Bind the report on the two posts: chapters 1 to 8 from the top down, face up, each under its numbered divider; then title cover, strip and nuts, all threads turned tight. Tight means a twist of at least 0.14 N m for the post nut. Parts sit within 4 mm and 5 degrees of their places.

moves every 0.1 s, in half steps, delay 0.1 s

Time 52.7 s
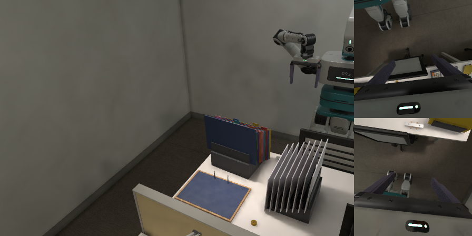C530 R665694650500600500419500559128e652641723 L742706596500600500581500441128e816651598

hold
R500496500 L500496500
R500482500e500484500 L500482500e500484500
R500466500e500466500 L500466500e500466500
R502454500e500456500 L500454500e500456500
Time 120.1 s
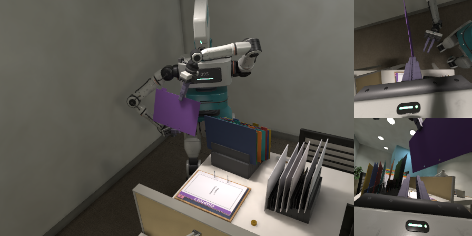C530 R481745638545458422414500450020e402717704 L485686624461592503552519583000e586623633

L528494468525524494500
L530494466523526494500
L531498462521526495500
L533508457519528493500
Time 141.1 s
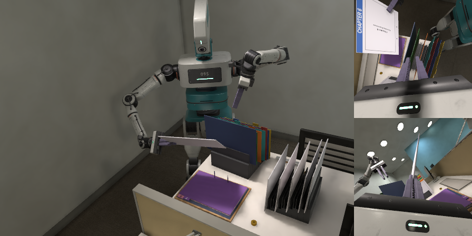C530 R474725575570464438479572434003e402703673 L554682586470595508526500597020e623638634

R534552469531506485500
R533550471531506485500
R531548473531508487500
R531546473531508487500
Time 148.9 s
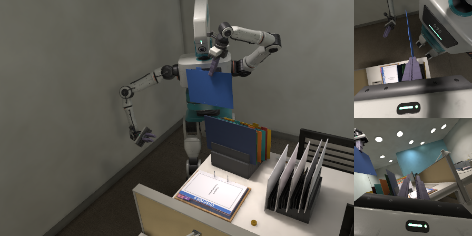C530 R437741621556462426443547433020e393699702 L527655631470593520560502580000e614622641

R483472566472494520500 L402478466483494507500e426472504
R491474567472492520500 L403468474483494507500e423472510
R497474566472492520500 L407454485483494507500e422470517
R504474561474492520500 L415452496485494506500e421472523
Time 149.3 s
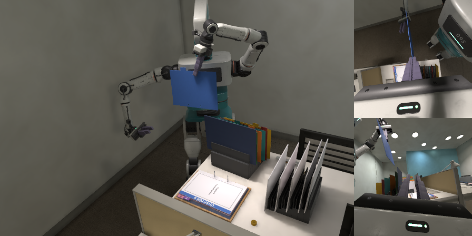C530 R434735636565458437440523423020e391694706 L505649625465594507556515582000e597616641

R518468552474492520500 L423486501
R530464537477492518500 L429532498500498500500
R524474514486496510500 L444568493508500499500
R512488500 L459588489512502500500
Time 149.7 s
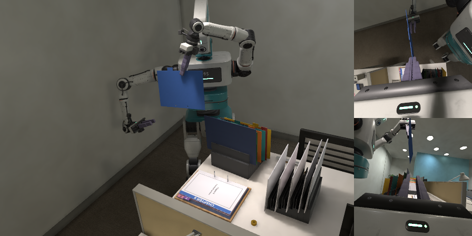C530 R438728646574458448443501418020e390687709 L488650624465593503554518582000e581614643

R507498497 L469596489512502500500
R502500498 L473598490512502500500e488538464
L476598488514502500500e486542465
L478596488514502498500e482548465
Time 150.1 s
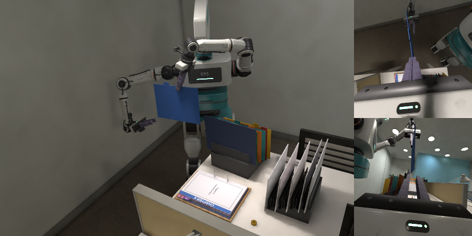C530 R439727646574457448443500418020e390686709 L482671622465593513555509583000e576622635

L482592489514502498500e479550466
L484584489512502498500e483548471
L489554492508502499500e489534482
L497524495e495514493
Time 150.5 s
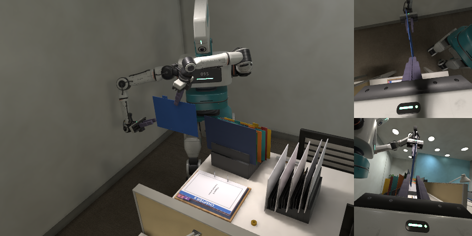C530 R439727646574457448443500418020e390686709 L478690620467592523557500582000e572633628

L500506500
hold
hold
hold
L500500500
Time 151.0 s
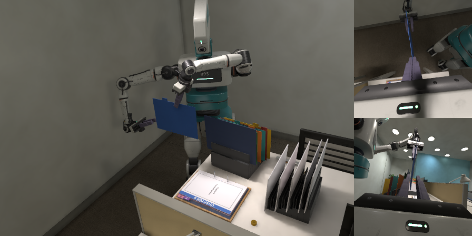C530 R439727646574457448443500418020e390686709 L477692619467591523557500582000e571635627

R502498498
R520490489
R536482480
R538480476
R532482479
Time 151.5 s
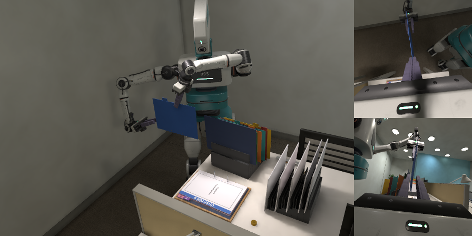C530 R443725643574457448443500418020e390686709 L477692619467591523557500582000e571635627

R521488485
R512494492500500500480
R507498495
hold
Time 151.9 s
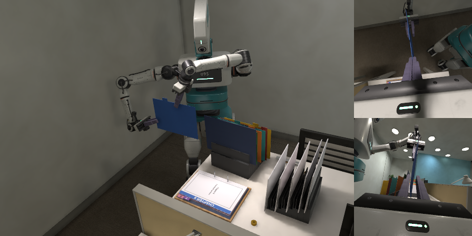C530 R448722640574457448443500418020e390685709 L477692619467591523557500582000e571635627

hold
R500498500
hold
hold
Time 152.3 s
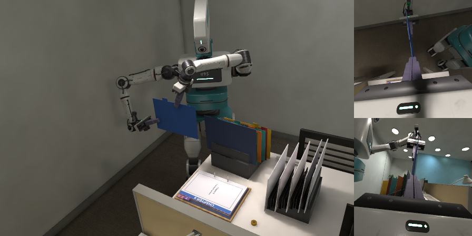C530 R448722640574457448443500418001e390685709 L477692619467591523557500582000e571635627

hold
L500500500500500500519
R500498500 L500498500
hold
R500498500500500500500
hold
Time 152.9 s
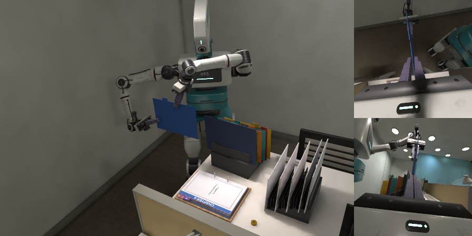C530 R448722640574457448443500418000e390684709 L477692619467591524557500582019e571635627

hold
L500498500
L500496500
L505488497
L516456488
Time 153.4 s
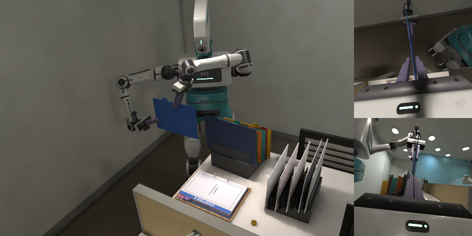C530 R449722640574458448443500418000e389684709 L477691619467591524557500582019e571635627

R503502496502500498500 L532426477500496500500
R514510474512500492500 L552436458499484496500
R527518448523498486500 L564462442499474494500
R533522435530498481500 L568484434501468492500
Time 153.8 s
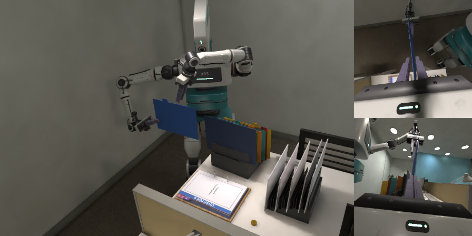C530 R450723637573458447443505418000e390686708 L484680614467592521553499585019e575631628

R533524435530498481500 L568496434502464490500e539486507
R532526438530498481500 L568508434500464490500
R532528438530500481500e509532469 L566516434497466491500
R533528437529500483500 L566528430497466491500
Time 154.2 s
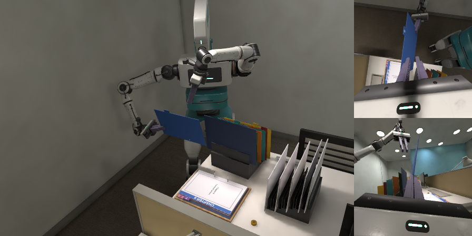C530 R457728623569460439447531421000e391694703 L499678600468594513529496596019e584629629

R535528435527498482500 L569536428500464490500
R535530437528498480500 L567546428500464490500
R533530437530500481500 L564552430499466492500
R533530437529500483500 L564558434497468491500
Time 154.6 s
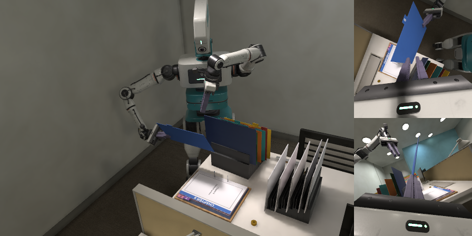C530 R465735609564465431454555430000e394701696 L514686584472596504502496600019e591631628

R535532437527498482500 L563562435497468491500e515514492
R535532437528500480500 L561562437497468491500
R532532438530500481500 L561564439499466492500
R532530440530500481500 L560566441499468492500
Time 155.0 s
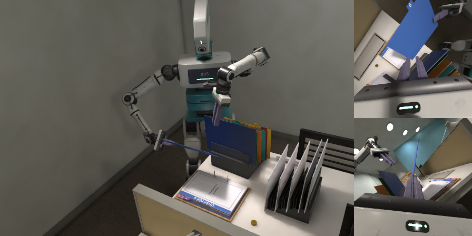C530 R472742595560472425464574444000e399709689 L528699569478597497477498597019e595635626

R532524440528502480500 L556562444497470491500
R532524440528502480500e524516463 L536540465499482494500
R532522442529502483500 L512512488498494498500
R530520442529502483500
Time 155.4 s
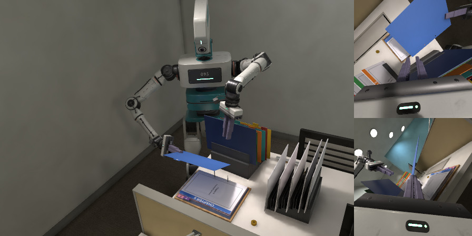C530 R480748581556481419476590462000e404714681 L539711558484599493457499590019e595641623

R532518444528502480500
R532520444528502480500
R532526444528502480500
R533540447525502482500
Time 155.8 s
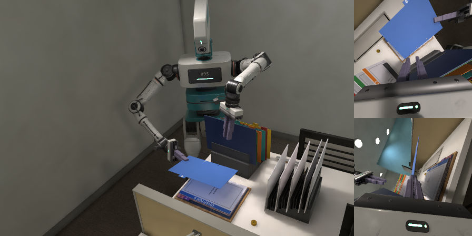C530 R487752569553491415489598484000e410717674 L539711558484598492457500590019e596640623

R534554455523502486500
R521546473513502492500
R506526491
R500512500 L500500502
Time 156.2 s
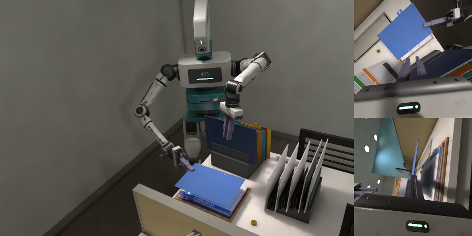C530 R493762559551500414500600499000e419721667 L539711558484598492457500590019e596640623

R500506502500500500500
hold
hold
hold
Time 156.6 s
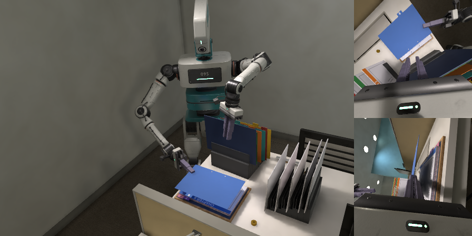C530 R493764559551500414500600500000e420722666 L539711559484598492457500590019e596640623

R508504512e500500502 L533480487495496515492
R516508523 L567460475489492529500
R520508526 L586454470486490534500
R517508521 L586458472486490534500
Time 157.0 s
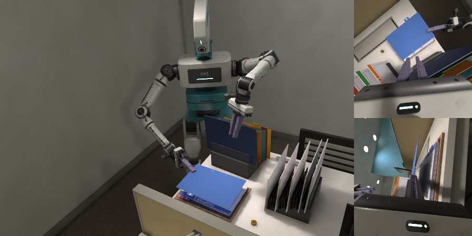C530 R495765562551500414500600500000e420723667 L549706555471595486454499589019e607640626

R510508512 L584460471487490532500
R505508507 L586464472485488530500e586524543
R501508504 L590472472485488530500e580530546
R500508502 L592476473483488530500e575540547
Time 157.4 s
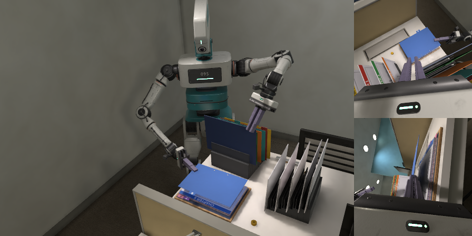C530 R497767565551500414500600500000e421724669 L567697549451583473447497585011e629645634

R500510500 L595486475481486529500e571546548
R502512500 L599494478481484527500
R500516500 L602502482482484525500
R500516500 L604506487482484523500
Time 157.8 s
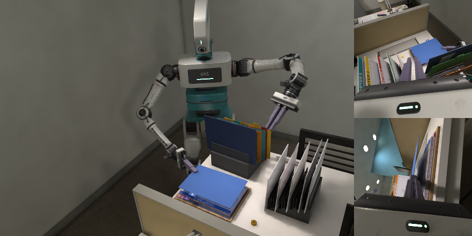C530 R497769565551500414500600500000e422725668 L589695543439566456439496579011e644654645

R500510500 L605510493483484519500
L606510495483484517500
L606512499483486517500
L605514503483486517500
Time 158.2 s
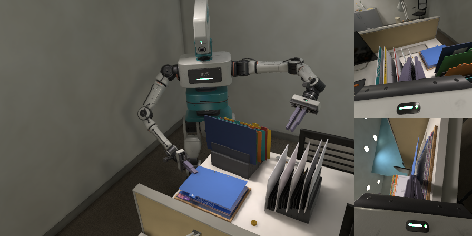C530 R497771565551499414501600499000e423726668 L612697542436549441431496572011e654665656

L607516504483486515500
L607516505484486513500e510516526
L605516505484484513500
L603516501484484513500
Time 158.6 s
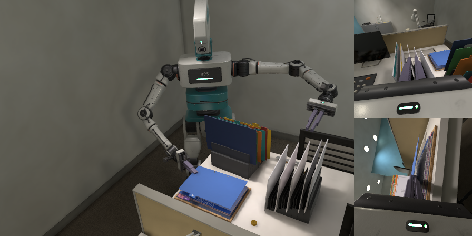C530 R497771565551499414501600499000e423726668 L636700543438533429424496564011e658671663

L595522487484486513500
L579522475484486513500
L542514477
L511506486
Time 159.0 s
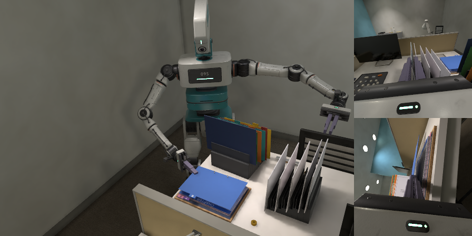C530 R497772565551500414500600500000e423726668 L655705540444518420418495557011e656676659

L497500493
hold
hold
hold
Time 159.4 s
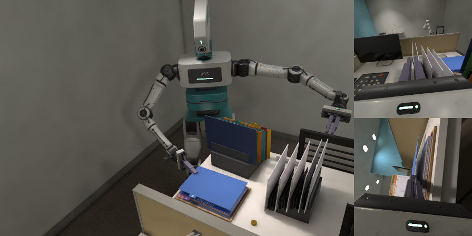C530 R497772565551500414500600500000e423726668 L655705539444518419418495556011e655678656

R500502500499500504500 L485532483500500502500
R500506500499500506500 L473560467
R500510498499500506500 L470550463
R502508500499500506500 L479520470
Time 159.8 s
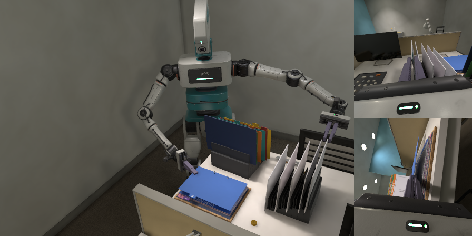C530 R497772565551501414497600500000e423726668 L651713534443518419418494557011e652681652

R502504502497500506500 L487504480
R500502500499500504510 L492502487500498500489
R500502500500500502509 L495502493
R498502500 L498500498
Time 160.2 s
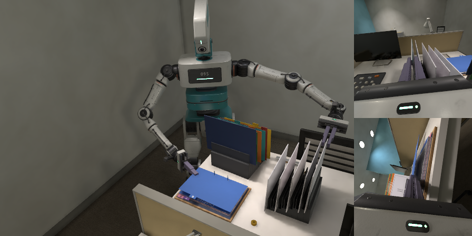C530 R498773565551503414493600499000e423726668 L648714530444517419417494556011e648683647

hold
hold
L498500500500500500500
hold
R498500500 L500496500
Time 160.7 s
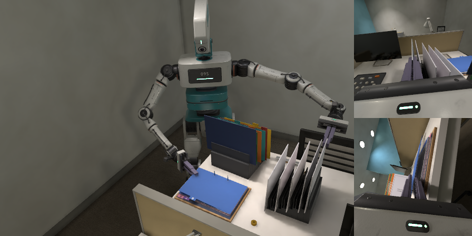C530 R497774565551502414493600499009e424727668 L648714530444517419417495556003e648683647

R494500501 L500488500
R486498502 L502450498
R475498506 L506410501498500502500
R452498520 L514398514491500505500
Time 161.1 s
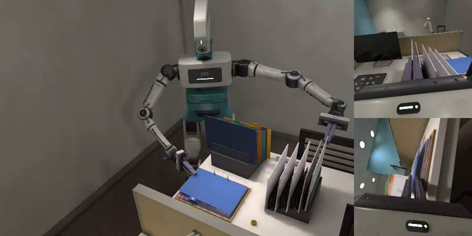C530 R495774565551503414493600499009e423726668 L648707529444519419417495556003e649681648

R434492534498498502511 L524408528484500510500
R433464536489496504500e445462525 L540426551477498516500e530492552
R442434529479494507500e448456520 L551442571472498520500
R456422523470494509500e459462517 L558452579470498521500
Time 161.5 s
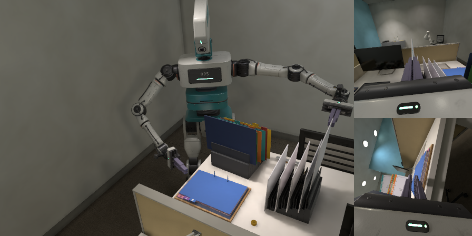C530 R482768572552499415491599493009e413720673 L655689538444504417417495556003e655675656

R468422521468492511500 L556454578470498521500
R473422518466492511500 L554456578470498519500
R475424516466492511500 L558456581468496519500
R477424516468492511500 L557456582468496519500
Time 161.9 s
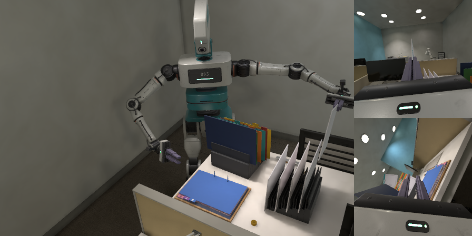C530 R474751576557483420484594469020e406713677 L668679555447476419417495556003e660678669

R475424516468492511500 L557456582470496521500
R473426518467492513500 L559456583470496521500
R472426520467492513500 L561456583470496519500
R474424520468490511500 L561454583470496519500
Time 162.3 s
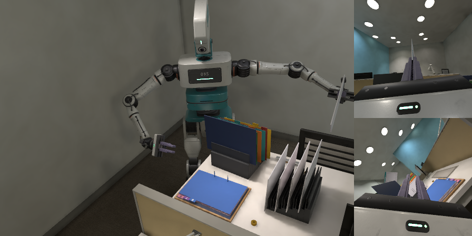C530 R469735580564471429477581446020e401707679 L681670574456450425416495554003e662678675

R472424520466490511500e488470500 L558452581472498520500
R470426519468492511500e488468500 L547448573477498516500
R470428519468492511500 L525448559482502511500
R470428521468490511500 L471458526490510500500
